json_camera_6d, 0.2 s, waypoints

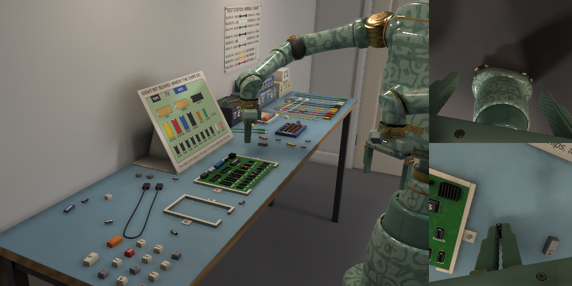R 122 -15 1551, -1 94 35, -7 -35 94, 6. L 465 92 1150, -1 94 34, -50 -30 81, 110. Base. Camera 574, 0 -94 -34
{"right": {"position": [0.122, -0.015, 1.551], "rotation": [-0.997, 0.020, -0.072, -0.075, -0.346, 0.935], "gripper": 0.006}, "left": {"position": [0.465, 0.092, 1.150], "rotation": [-0.865, 0.160, -0.476, -0.502, -0.300, 0.811], "gripper": 0.110}, "base": [0.000, 0.000, 0.000]}

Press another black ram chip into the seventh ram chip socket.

{"right": {"position": [0.127, -0.010, 1.495], "rotation": [-0.996, -0.034, 0.079, 0.086, -0.344, 0.935], "gripper": 0.000}, "left": {"position": [0.465, 0.092, 1.149], "rotation": [-0.865, 0.160, -0.476, -0.502, -0.300, 0.811], "gripper": 0.110}, "base": [0.000, 0.000, 0.000]}
